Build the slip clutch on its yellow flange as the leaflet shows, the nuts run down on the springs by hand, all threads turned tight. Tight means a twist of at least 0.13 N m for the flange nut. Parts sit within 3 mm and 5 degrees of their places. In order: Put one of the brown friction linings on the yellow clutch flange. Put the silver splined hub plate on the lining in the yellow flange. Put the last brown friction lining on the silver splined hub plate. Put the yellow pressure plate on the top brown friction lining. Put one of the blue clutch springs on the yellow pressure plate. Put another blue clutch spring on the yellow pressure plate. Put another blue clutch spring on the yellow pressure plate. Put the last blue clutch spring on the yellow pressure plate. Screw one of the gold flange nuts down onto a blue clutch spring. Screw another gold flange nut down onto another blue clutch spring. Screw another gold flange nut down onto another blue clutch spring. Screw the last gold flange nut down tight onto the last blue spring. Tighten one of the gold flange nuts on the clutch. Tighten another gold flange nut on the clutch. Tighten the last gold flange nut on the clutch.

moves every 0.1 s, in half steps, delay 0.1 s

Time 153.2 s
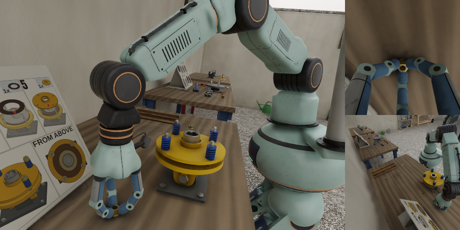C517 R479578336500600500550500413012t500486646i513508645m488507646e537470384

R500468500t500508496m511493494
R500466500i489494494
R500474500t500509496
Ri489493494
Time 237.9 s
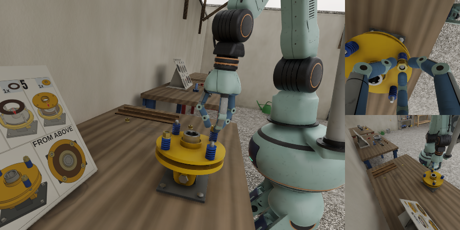C517 R534544382500600500588500452024t500480647i517510646m483510646e580417421

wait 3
R500502500
R500504500
hold
hold
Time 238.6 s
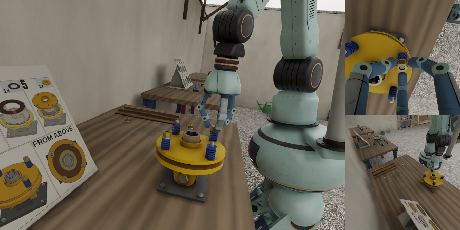C517 R534544382500600500587500451024t500480647i517510646m483510646e579417421

hold
Rt500505500i492495500m508495500
hold
Rt500505500i496498500m504498500
Ri500501500
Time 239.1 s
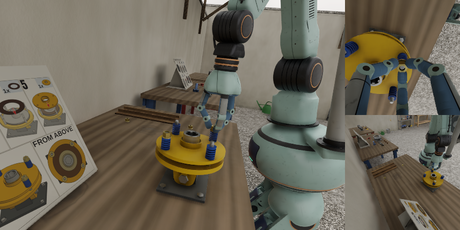C517 R534544382500600500587500451015t500484647i513508647m487507647e579417421

Rt500511494i485492491m515492491
Rt500523486i470483477m530483477
Rt500532477i461477463m538478463
hold
R500498500500522500500t500530479i463479464
R500498500500566500500
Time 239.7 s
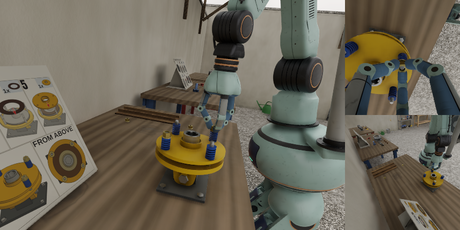C517 R534544382500600500586500450010t500486646i511506646m489507646e579417421

R500498500500598500500
R500498500500610500500
R500498500502614502500
R502498500502610502500
